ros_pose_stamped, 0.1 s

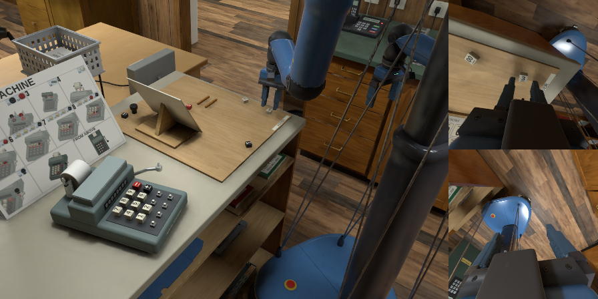R 210 -215 945, 0 0 -100, 0 -100 0, 94. L 422 91 889, -8 12 -99, -82 -57 0, 34. Base. Camera -570 818 1636, 69 -38 -62, -46 -89 3
right_pose: {position: {x: 0.2100, y: -0.2148, z: 0.9445}, orientation: {x: 1.000, y: 0.001, z: 0.000, w: 0.000}}
right_gripper: {position: 0.0940}
left_pose: {position: {x: 0.4219, y: 0.0915, z: 0.8887}, orientation: {x: -0.883, y: 0.464, z: 0.063, w: 0.033}}
left_gripper: {position: 0.0343}
base: {forward: 0.0000, left: 0.0000, turn_left: 0.000}

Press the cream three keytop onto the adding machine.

right_pose: {position: {x: 0.2101, y: -0.2145, z: 0.9444}, orientation: {x: 1.000, y: 0.001, z: 0.000, w: 0.001}}
left_pose: {position: {x: 0.4234, y: 0.0917, z: 0.8745}, orientation: {x: -0.881, y: 0.468, z: 0.062, w: 0.034}}
base: {forward: 0.0000, left: -0.0001, turn_left: 0.000}
